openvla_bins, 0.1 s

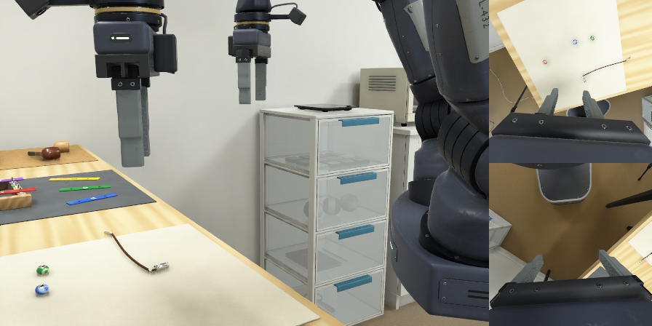R 17 -130 898, 1 98 19, -27 19 -94, 110. L -111 -14 475, 1 98 19, -10 -19 98, 47. Camera 230, -1 -98 -19

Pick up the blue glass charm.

128 128 128 128 128 128 255 109 143 130 126 103 122 74
